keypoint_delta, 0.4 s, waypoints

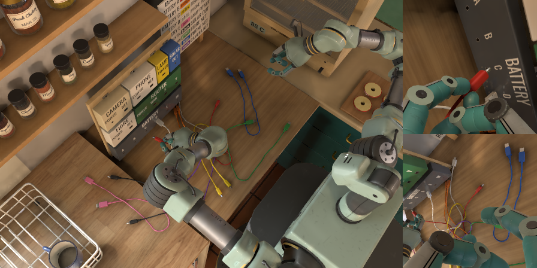R 255 1054 797, -63 76 16, 74 65 -19, 33, tips 0 28 102, 20 11 147, -20 11 147. L -99 1238 592, -70 65 30, -59 -76 26, 15, tips 0 -28 102, 9 -3 145, -8 -3 145. Base. Camera 1333, 2 89 45, 100 -2 0

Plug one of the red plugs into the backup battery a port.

Rt500500500i500500500m500500500 L413488452480490391461470412t500500500i490501495m511502494 B500500500
